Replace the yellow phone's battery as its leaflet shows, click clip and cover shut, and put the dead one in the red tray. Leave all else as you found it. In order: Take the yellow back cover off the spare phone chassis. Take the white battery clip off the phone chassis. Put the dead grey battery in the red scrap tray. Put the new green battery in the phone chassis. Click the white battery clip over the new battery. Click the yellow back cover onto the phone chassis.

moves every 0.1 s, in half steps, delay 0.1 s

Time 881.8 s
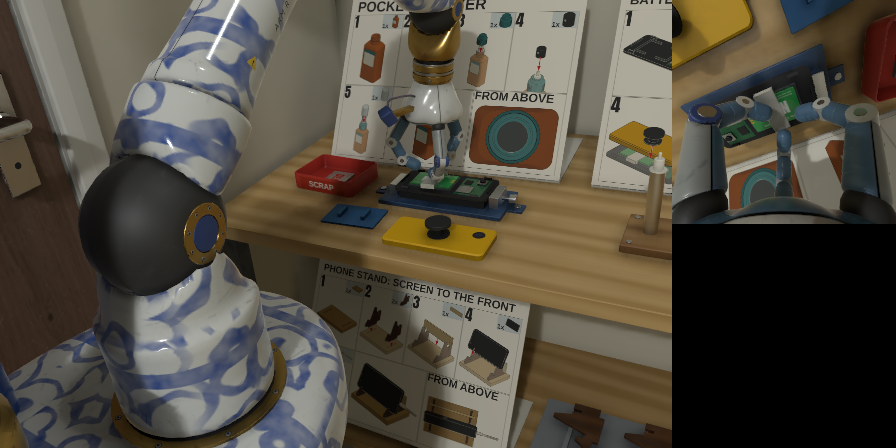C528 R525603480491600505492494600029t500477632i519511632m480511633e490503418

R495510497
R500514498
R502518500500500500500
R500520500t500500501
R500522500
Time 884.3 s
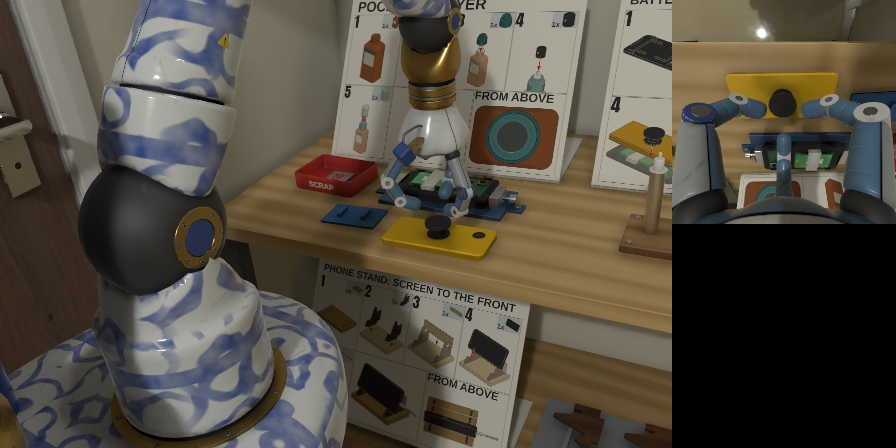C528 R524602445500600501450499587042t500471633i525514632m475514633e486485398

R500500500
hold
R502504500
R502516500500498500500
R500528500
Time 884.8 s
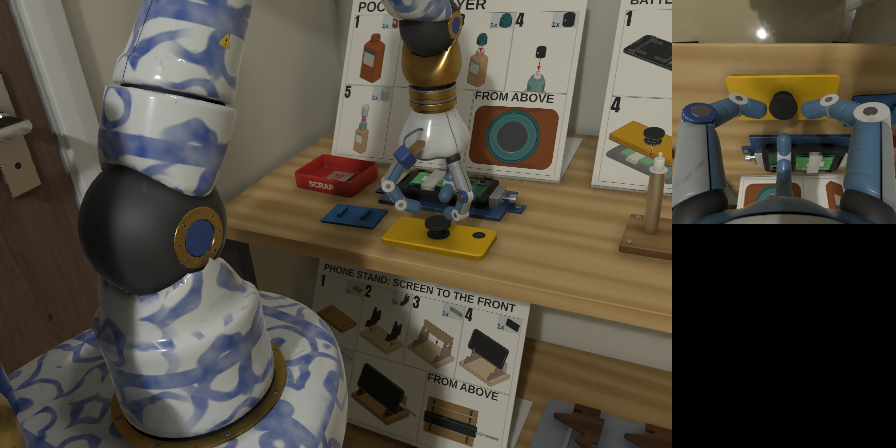C528 R524604445500600501450499587042t500471633i525514632m475514633e487486399

R500528498
R500522498
hold
hold
R500500500
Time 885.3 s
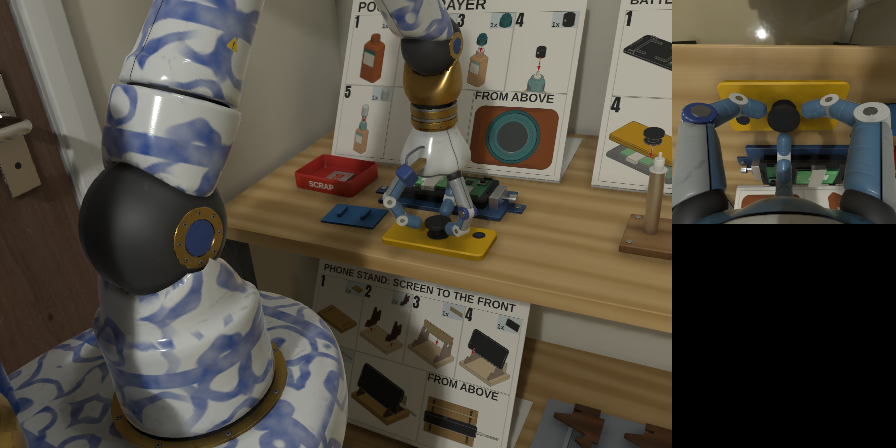C528 R524609445500600501450499586042t500471633i525514632m475514633e488488401

hold
Rt500506500i496498500m504498500
hold
Rt500505500i496498500m504497500
Rt500503500i496498500m504497500
Rt500498500i496498500m500499500
Rt500502498i495497497m505497497
Rt500507495i490494493m511494493
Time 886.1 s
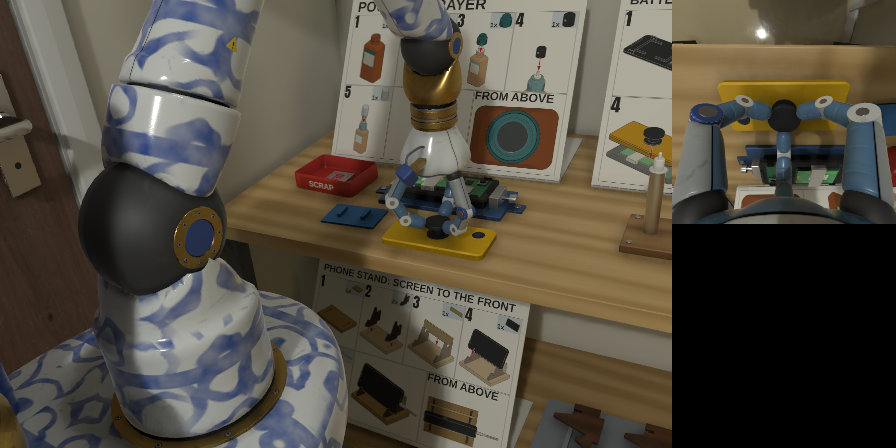C528 R524608445500600501450499586031t500476632i520511632m479511632e488488401

Rt500509494i489494492m513493491
Rt500507496i490495494m511495494
hold
hold
R500484500
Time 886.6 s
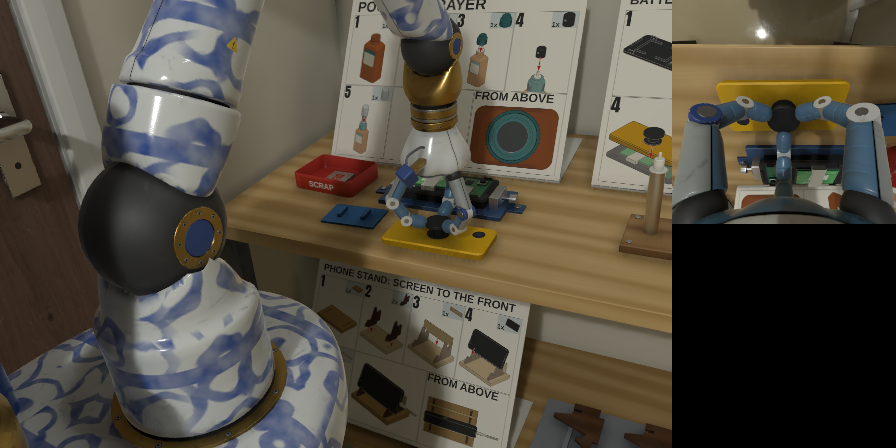C528 R524609445500600501450499586030t500477632i520511632m480511632e488488401

R500466502
R501446506
R504438516
R511450545
R518474574t500507496i489494493m511493493e505524538
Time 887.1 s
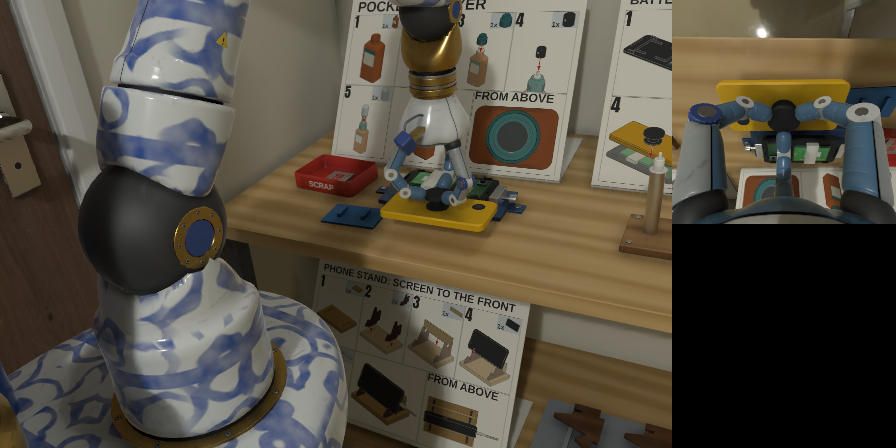C528 R525596449500600501450499587030t500477632i520511632m480511632e485485398

R522492589t500509496i487493492m513492492e513538554
R522498591502502500500t500510495i486492491m514492491e517546555
R521502587
R518504576502502501500
R512512551
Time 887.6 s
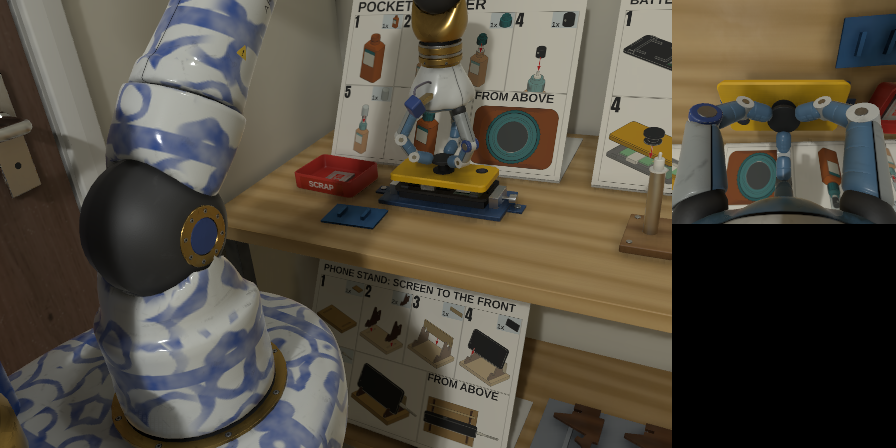C528 R530595472499600501451499587029t500477632i520511631m480511631e490497412

R506520525
R502516510
Rt500506496i491494494m510494494
Rt500506497m509494495
hold
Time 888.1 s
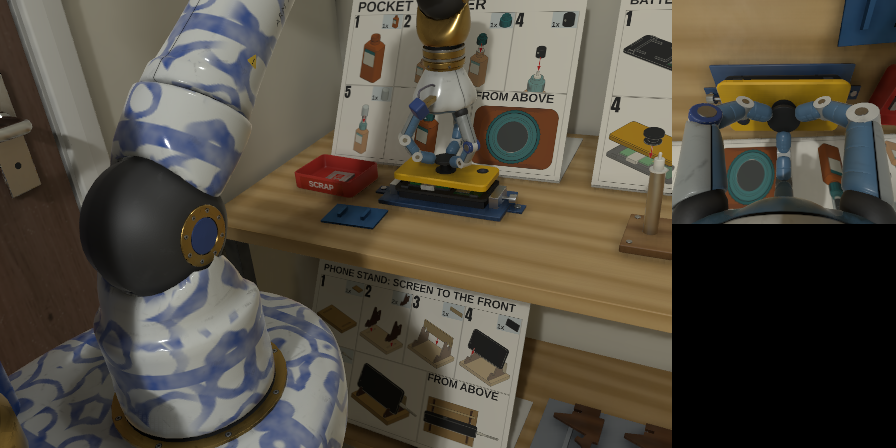C528 R531598476499600501451498587029t500477632i520511631m480511632e491500414

hold
R500506500500500498500
R500512500499500496500
R498514500
R500510500500500498500
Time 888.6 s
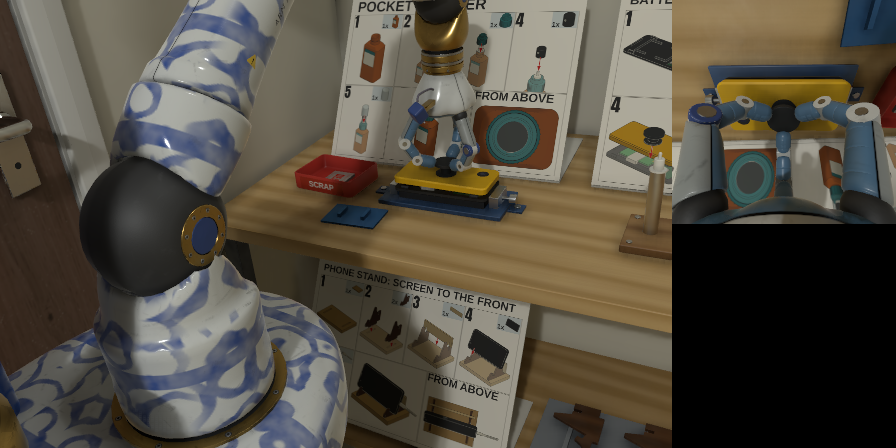C528 R531600476500600501451499587029t500477632i520510631m480511632e491501415

R500508500
R500506500
R500508500
R500512500t500507496i490494494m510494494
R500516500t500508496i489493493m512493493
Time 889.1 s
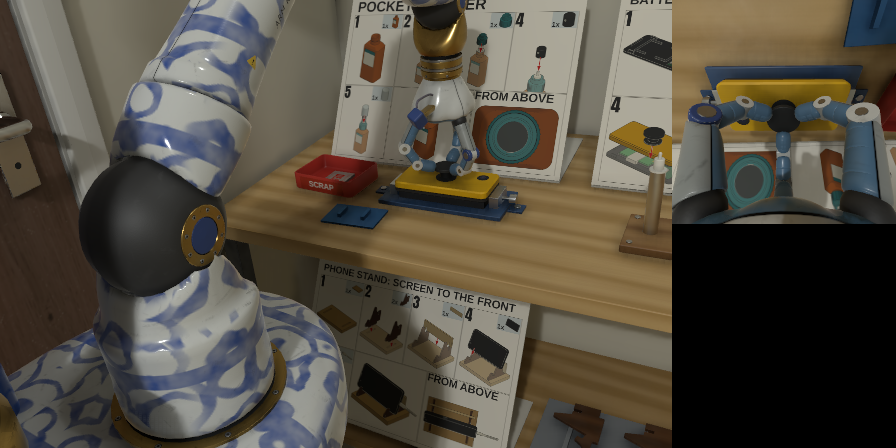C528 R531602476501600501451500587029t500477631i520510631m480510631e491502416

R500520498t500509495i487493492m513493492
R500522498t500510495m514493492
R500524498i486493493
R500524500
hold
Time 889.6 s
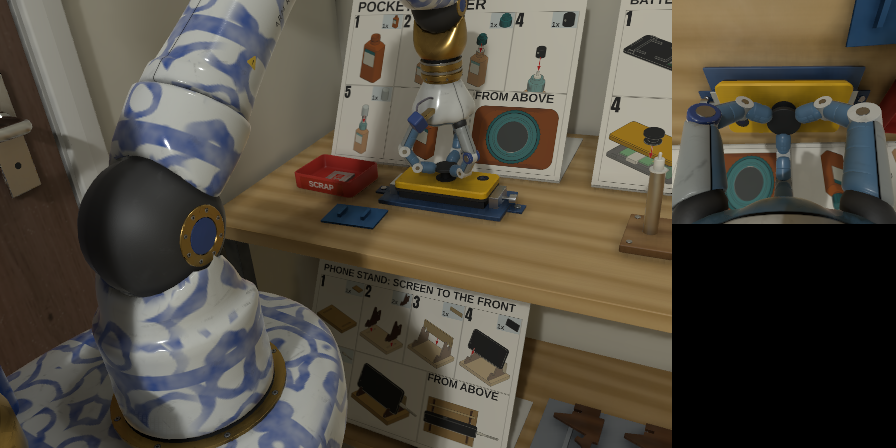C528 R531603476501600501451499587029t500477629i520511629m480510629e491502416

hold
R500510500t500505498i493496497m508496497
R500500500t500500501i499500500m501500500
R500498500t500499500i500500501m499500500
R500494500t500499500i501500500m499500500
R500488500t500498499i501501499m499500499
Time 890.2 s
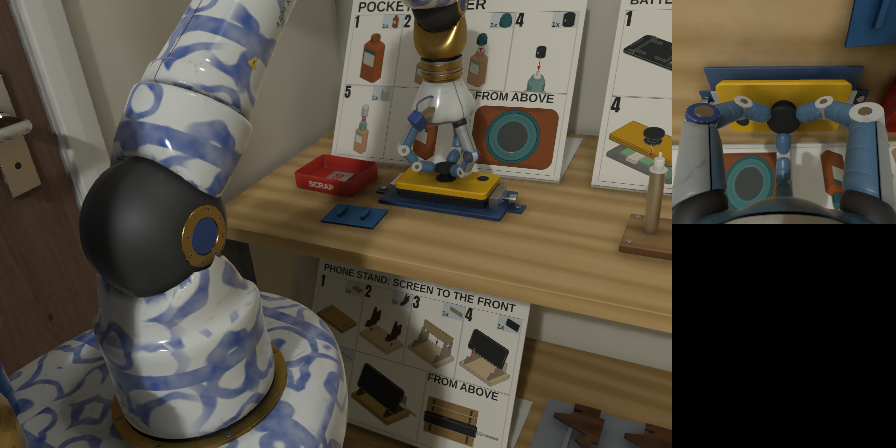C528 R531602476501600501451500587032t500475630i521511630m479511630e491502416

R500482500t500498499i502501499m499501499
R500472500t500493504i507505506m492505506
R500462500t500490510i513508514m488508513
R497446495t500484515i516510515m487508513
R493432487t500486511i513508510m487508510
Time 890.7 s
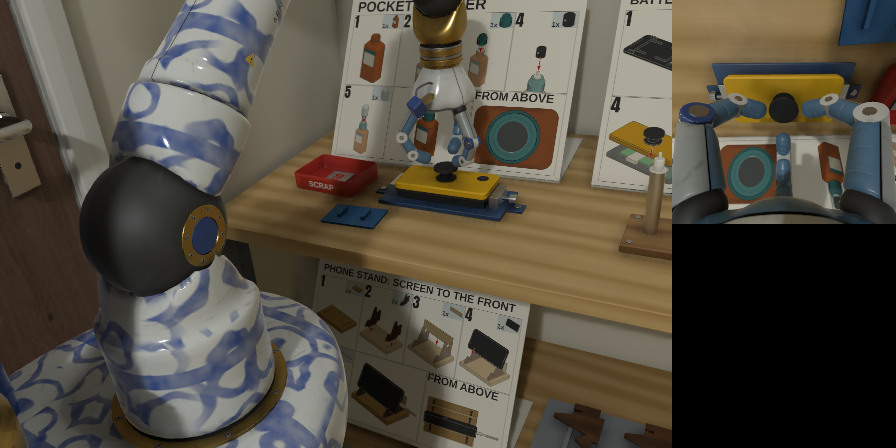C528 R531595476501600501451500587054t500466637i531518640m469517639e489498413

R483424471t500489506
R475426455
R469436448499500502500m498502501
R471444447t500499500
R476460459
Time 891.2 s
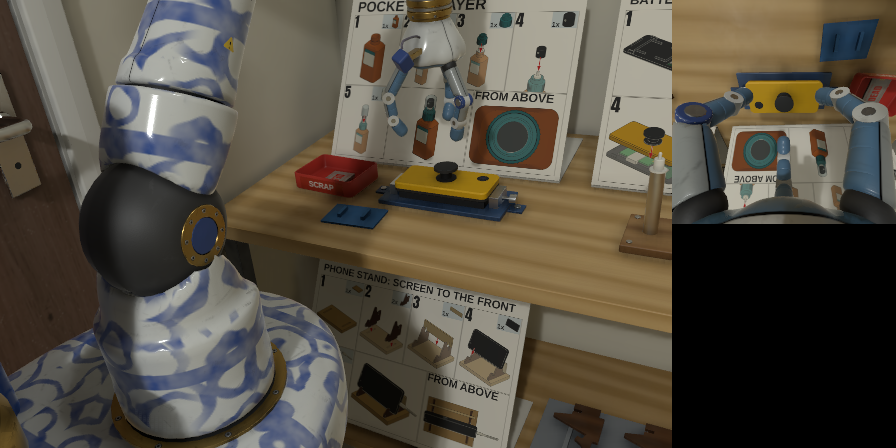C528 R525576466501600501451499587079t500452646i541524646m459524646e482485400

R483474473
R493488487
hold
hold
hold
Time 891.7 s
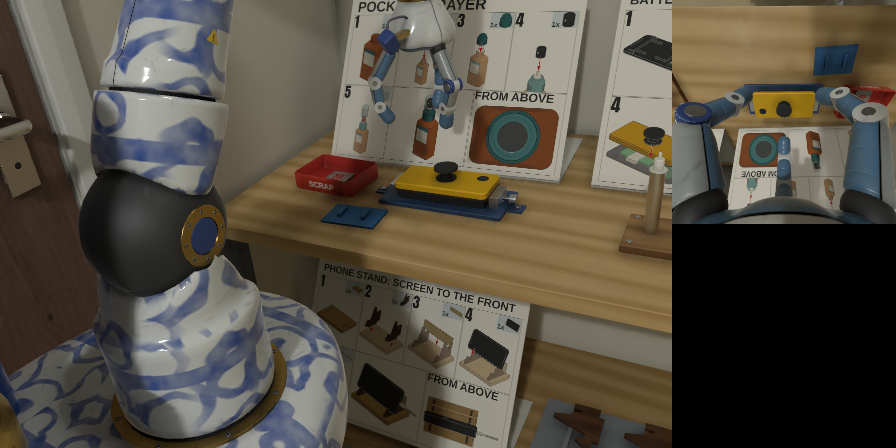C528 R522571461500600501451499587080t500452647i541524646m459524647e480483396

hold
hold
hold
hold
hold
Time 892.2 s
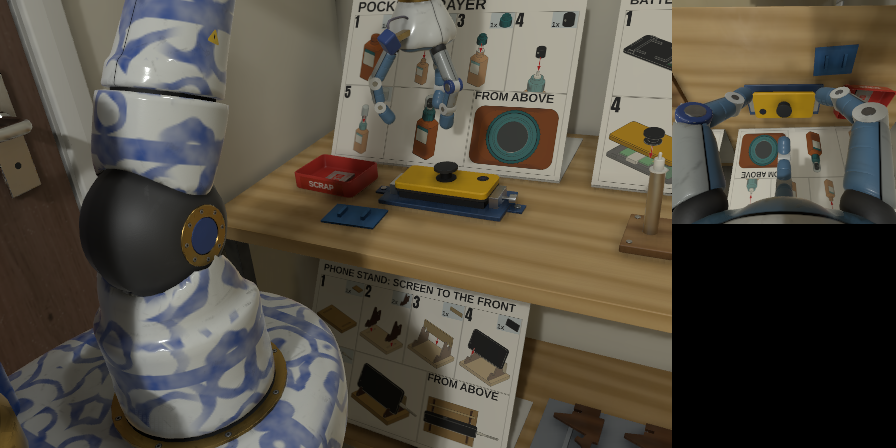C528 R522572461500600500451500587080t500452647i541524646m459524647e480483396

hold
hold
hold
hold
hold
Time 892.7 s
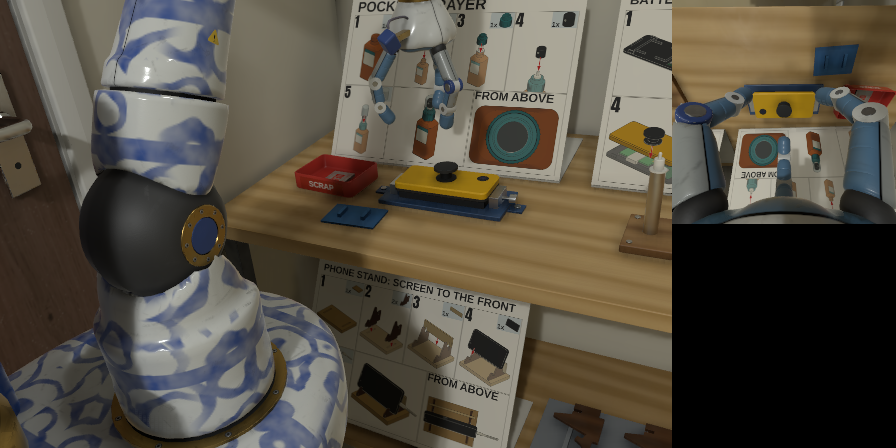C528 R522572461500600500451500587080t500452647i541524646m459524647e480483396

done
